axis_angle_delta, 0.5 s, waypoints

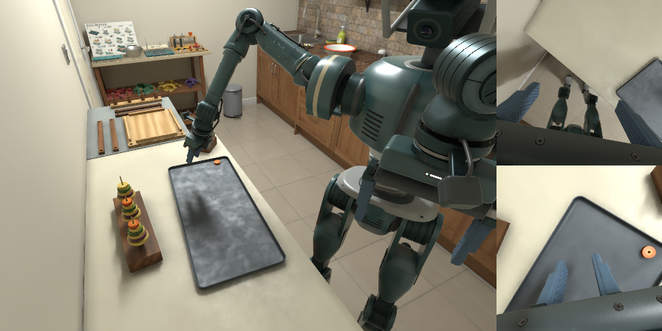R 237 -618 120, 9 -37 -93, -98 -22 0, 36. L 474 81 403, 0 0 -100, 0 -100 0, 110. Base. Camera 807 68 690, -65 -49 -57, -60 80 0

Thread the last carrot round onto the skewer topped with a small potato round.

right position: -14.3 -1.6 -5.6; rotation: -0.01 0.03 -1.00 15.9
left position: 0.0 0.0 0.0
base: 0.0 0.0 0.0
